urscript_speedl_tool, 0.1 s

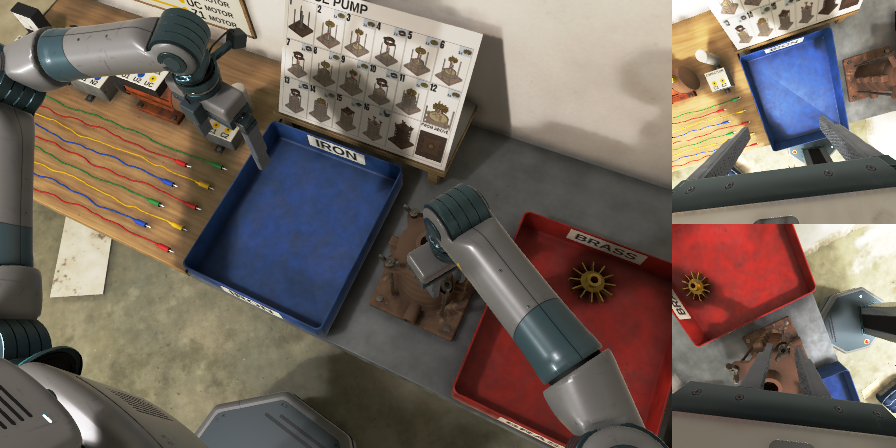R 76 936 317, 0 100 -1, -87 0 -50, 42. L -288 827 556, 0 100 0, 82 0 -58, 128. Base. Camera 1980, -11 90 42, 99 12 0

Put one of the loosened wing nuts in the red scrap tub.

speedl(in_tool([0.008, 0.001, 0.000, -0.01, -0.01, 0.14]), a=5) # right
rq_move(172) # right
speedl(in_tool([-0.001, 0.004, -0.001, 0.00, 0.00, 0.00]), a=5) # left
rq_move(0) # left
set_base([0.000, 0.000, 0.00])
